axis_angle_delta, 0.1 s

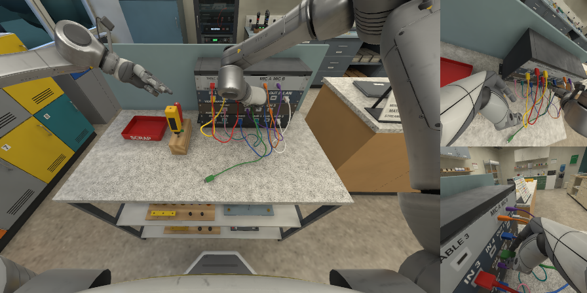R 716 -138 1057, 63 -1 -78, -1 -100 0, 8, tips 15 31 135, 18 62 136, 7 49 67, -11 47 59. L 612 187 1167, -32 -85 -42, -81 1 59, 16, tips 15 -28 134, 16 -74 135, 7 -47 81, -11 -43 71. Base. Head 0 48. Camera 135 2 1412, 67 0 -74, 0 -100 0

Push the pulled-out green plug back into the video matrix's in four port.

right position: 0.0 0.0 0.0; gripper: 0.0; thumb: 0.1 1.9 -0.5; index: 0.2 -1.6 -0.6; middle: 0.0 0.0 0.0; ring: 0.0 0.0 0.0
left position: 0.0 0.0 0.0; rotation: 0.93 0.36 -0.09 0.1; gripper: 1.6; thumb: 0.0 0.0 0.1; index: 0.0 0.0 0.0; middle: 0.0 0.0 0.0; ring: 0.0 0.0 -0.1
base: 0.0 0.0 0.0
head: 0.0 -0.2
